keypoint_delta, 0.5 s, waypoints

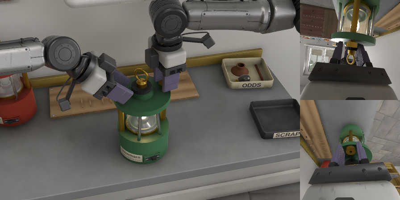R 35 587 757, 0 100 0, 43 0 -90, 34. L -65 581 715, 73 67 13, -17 -1 99, 38. Base. Camera 786, 0 65 76, 100 0 0

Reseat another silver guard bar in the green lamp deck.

R560486475480489526452502527 L506459459497494508471526528 B500500500
